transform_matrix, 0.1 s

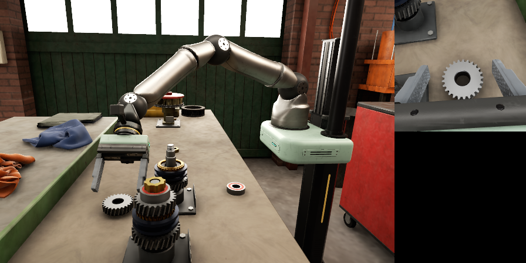R 641 500 58, 6 76 -64, 100 -8 0, 86. Base. Camera 519 1034 328, -9 -96 -27, -100 9 2
matrix: 0.054 0.997 0.061 0.641 0.639 -0.081 0.765 0.500 0.767 -0.002 -0.641 0.058; gripper: 0.086
base: 0.000 0.000 0.000

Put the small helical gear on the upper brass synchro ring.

matrix: 0.059 0.996 0.067 0.642 0.639 -0.090 0.764 0.500 0.767 -0.002 -0.641 0.032
